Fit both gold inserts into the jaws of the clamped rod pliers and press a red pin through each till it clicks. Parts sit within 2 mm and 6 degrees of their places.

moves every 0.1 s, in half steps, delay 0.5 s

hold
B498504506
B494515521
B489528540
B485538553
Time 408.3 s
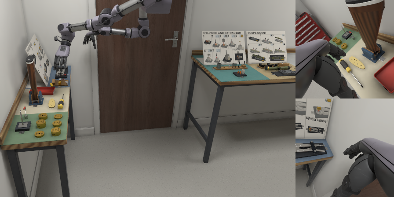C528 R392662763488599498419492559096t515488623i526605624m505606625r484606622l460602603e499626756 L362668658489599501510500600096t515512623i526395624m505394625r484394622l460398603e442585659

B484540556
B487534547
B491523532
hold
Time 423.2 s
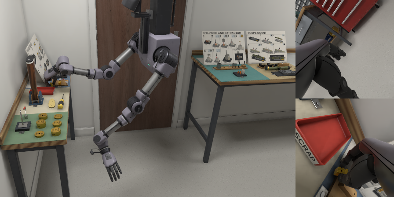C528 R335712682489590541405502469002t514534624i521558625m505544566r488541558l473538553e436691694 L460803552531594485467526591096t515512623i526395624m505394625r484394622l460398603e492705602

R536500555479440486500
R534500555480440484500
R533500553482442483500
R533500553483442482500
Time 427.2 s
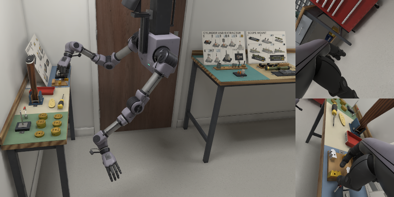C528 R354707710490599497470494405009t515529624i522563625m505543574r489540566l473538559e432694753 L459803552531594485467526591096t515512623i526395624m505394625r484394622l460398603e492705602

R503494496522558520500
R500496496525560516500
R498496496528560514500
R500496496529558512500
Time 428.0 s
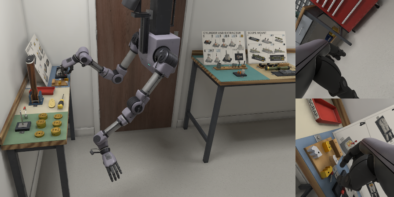C528 R355704711471588537411489456009t515529624i522563625m505543574r489540566l473538559e450711723 L460803552531594484467526591096t515512623i526395624m505394625r484394622l460398603e492705602

R499500498
hold
hold
hold
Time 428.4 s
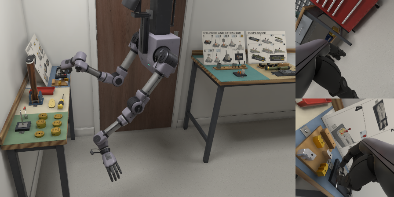C528 R355702711483579559402489486009t515529624i522563625m505543574r489540566l473538559e452709705 L460803552531594484467526591096t515512623i526395624m505394625r484394622l460398603e492705602

R499516489500502500500t500497500i500503500
R499532480500504500500t500493500i501507500
R500542482500504500500
R499542489500504500500
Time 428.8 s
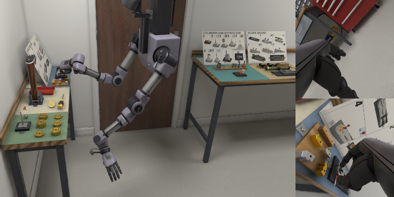C528 R355702711486577563401488493009t515529624i522563625m505543574r489540566l473538559e451707702 L460803552531594484467526591096t515512623i526395624m505394625r484394622l460398603e492705602

R500538496
R500528500
R500516500
hold
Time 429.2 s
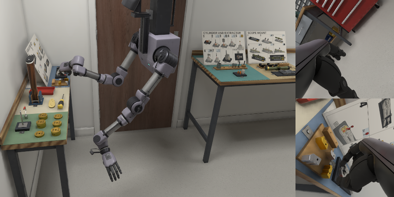C528 R355706709487577563401488494016t515525624i522568625m505543574r489540566l473538559e452707701 L460803552531594484467526591096t515512623i526395624m505394625r484394622l460398603e492705602

R500502500
hold
hold
Ri500500501
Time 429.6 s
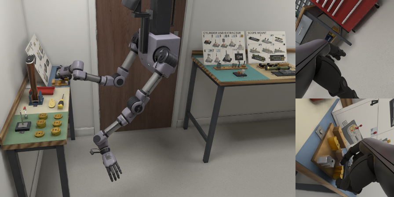C528 R355713708488577563401488496020t515523624i523570625m505543574r489540566l473538559e454709702 L460803552531594485467526591096t515512623i526395624m505394625r484394622l460398603e492705602

Rt500503500i500499500
Rt500505500i499496500
Ri499495500
Rt500504500
Rt500503500i500499500
Ri500497499
Rt501504499i500495499m500500497r500500497l500500498
Rt501503499
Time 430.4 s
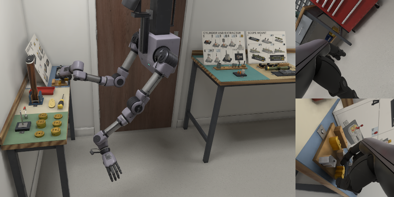C528 R355714708488577563401488496017t515525624i522569625m505543574r489540566l473538559e455709702 L460803552531594485467526591096t515512623i526395624m505394625r484394622l460398603e492705602

Rt501505499i500494499m500500497r500500497l500500497
Rt501506499m500500497r500500497
Rm500500497l500500498
Rm500500497r500501497l500501498
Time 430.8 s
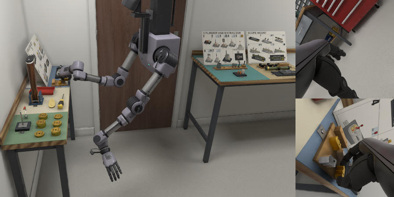C528 R355714708488577563401488496013t515527624i522567626m505543574r489540566l473538559e455709702 L460803552531594485467526591096t515512623i526395624m505394625r484394622l460398603e492705602

Rt501506499i500494499m500500497
R500488500t501507498i500493498r500501498l500501498
R500466500m500501498r500501498
R496452505500488500500m500501498l500501498
R489452513500470500500r500501499
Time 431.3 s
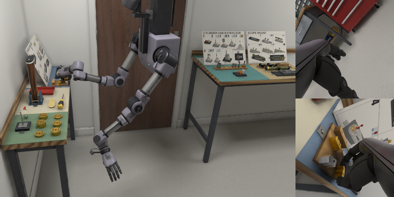C528 R355713708488577563401488496012t515527624i522566626m505543569r489540561l473538555e455709702 L460803552531594485467526591096t515512623i526395624m505394625r484394622l460398603e492705602

R484466525500452500500t501508498i500492498r500501499
R481478533500442500500t501509498m500500499r500501499
R479486534500436500500t501510498i499490497m500500498r500501499l500501499
R477486533500432500500t501511498i499489497r500500499
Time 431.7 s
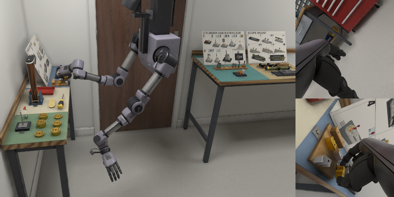C528 R355709708488577563401488495012t515528624i522565625m505544566r488541558l473539553e454708701 L460803552531594485467526591096t515512623i526395624m505394625r484394622l460398603e492705602

R477488533500432500500t502511498r500500499
R476488536498434501500
R476490536497434499500t503511497
R476490536497432499500
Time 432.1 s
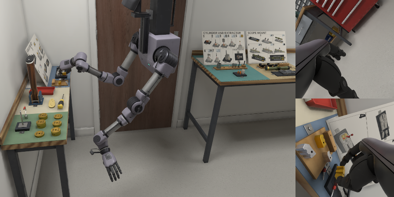C528 R351703713467577555409489461012t514528624i522565625m505544564r488543557l472540552e453710710 L460803552531594485467526591096t515512623i526395624m505394625r484394622l460398603e492705602

R474490536497430499500
R473490539497432499500
R474488536497436499500
R477488533496446497500
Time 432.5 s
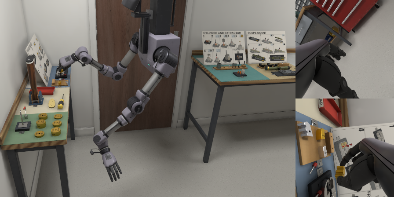C528 R345700718445576534437489423012t514528624i522565626m505544563r488543556l472540551e449710737 L460803552531594485467526591096t515512623i526395624m505394625r484394622l460398603e492705602

R481490524497458499500
R486494516497470499500
R492498511499482498500
hold
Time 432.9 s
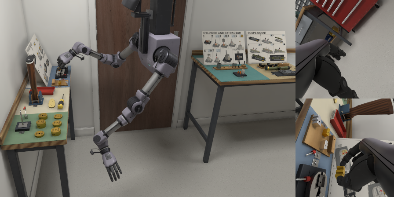C528 R339698725436576505480489403012t514528624i522565626m505544563r488543556l472540551e444696769 L460803552531594485467526591096t515512623i526395624m505394625r484394622l460398603e492705602

hold
hold
R500500500500500500500
hold
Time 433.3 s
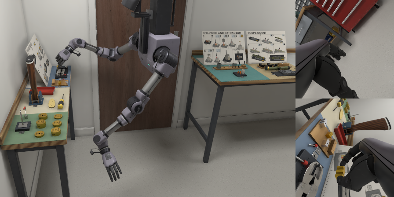C528 R336696728437576486507488401012t514528624i522565626m505544563r488543556l472540551e438685776 L460803552531594484467526591096t515512623i526395624m505394625r484394622l460398603e492705602

R500512500
R502536499
R503552501
R503550501
R501536502
R498516501
